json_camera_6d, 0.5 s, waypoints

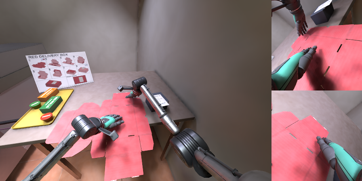R -14 106 641, 3 93 37, -23 -35 91, 28, tips 56 104 74, 27 143 97, 4 151 104, -17 145 98, -40 123 85. L -131 230 491, -3 83 56, -33 52 -79, 28, tips 56 -104 74, 27 -143 97, 6 -151 103, -18 -145 97, -40 -123 85. Base. Head -10 26. Camera 1285, 3 -82 -57
{"right": {"position": [-0.014, 0.106, 0.641], "rotation": [-0.972, 0.109, -0.206, -0.232, -0.354, 0.906], "gripper": 0.028, "thumb": [0.056, 0.104, 0.074], "index": [0.027, 0.143, 0.097], "middle": [0.004, 0.151, 0.104], "ring": [-0.017, 0.145, 0.098], "little": [-0.040, 0.123, 0.085]}, "left": {"position": [-0.131, 0.230, 0.491], "rotation": [0.945, 0.208, -0.253, -0.326, 0.517, -0.791], "gripper": 0.028, "thumb": [0.056, -0.104, 0.074], "index": [0.027, -0.143, 0.097], "middle": [0.006, -0.151, 0.103], "ring": [-0.018, -0.145, 0.097], "little": [-0.040, -0.123, 0.085]}, "base": [0.000, 0.000, 0.000], "head": [-0.178, 0.448]}

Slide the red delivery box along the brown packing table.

{"right": {"position": [-0.014, 0.109, 0.641], "rotation": [-0.972, 0.110, -0.209, -0.235, -0.342, 0.910], "gripper": 0.028, "thumb": [0.056, 0.103, 0.074], "index": [0.027, 0.143, 0.097], "middle": [0.006, 0.151, 0.104], "ring": [-0.017, 0.145, 0.098], "little": [-0.040, 0.123, 0.085]}, "left": {"position": [-0.132, 0.234, 0.492], "rotation": [0.944, 0.208, -0.255, -0.327, 0.495, -0.805], "gripper": 0.026, "thumb": [0.056, -0.104, 0.073], "index": [0.027, -0.143, 0.097], "middle": [0.005, -0.148, 0.107], "ring": [-0.018, -0.145, 0.097], "little": [-0.040, -0.123, 0.085]}, "base": [0.000, 0.000, 0.000], "head": [-0.175, 0.450]}
